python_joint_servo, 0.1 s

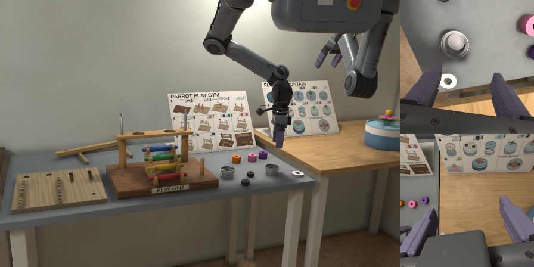R joints -6 -8 6 139 22 -107 -48, 408 -257 435, 47 17 -87, 34 -94 0, 94. L joints 55 10 -118 96 -59 -38 72, 220 22 131, 0 0 -100, 98 -22 0, 72. Torso joints 739. Base. Camera -1279 653 615, 94 -19 -28, -19 -98 3
right.servo_j([-0.103, -0.141, 0.104, 2.432, 0.383, -1.868, -0.840])
right.gripper.move(0.094)
left.servo_j([0.960, 0.169, -2.057, 1.678, -1.029, -0.655, 1.254])
left.gripper.move(0.072)
torso.move(0.739)
base.move(0.000, 0.000, 0.000)

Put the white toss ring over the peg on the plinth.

right.servo_j([-0.103, -0.142, 0.104, 2.432, 0.384, -1.869, -0.842])
left.servo_j([0.886, 0.052, -2.094, 1.525, -0.971, -0.654, 1.179])
